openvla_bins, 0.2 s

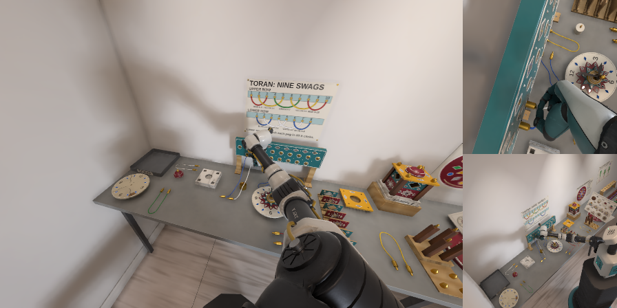R 127 32 916, -49 21 84, 66 72 20, 0, tips 18 39 105, 20 50 106, 7 45 64, -10 42 58, -22 42 52. Base. Head -45 35. Camera 717, 0 -82 -58

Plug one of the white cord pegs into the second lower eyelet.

128 129 126 128 128 128 24 128 122 129 127 135 129 128 128 133 128 127 131 128 127 129 128 128 128 128 128
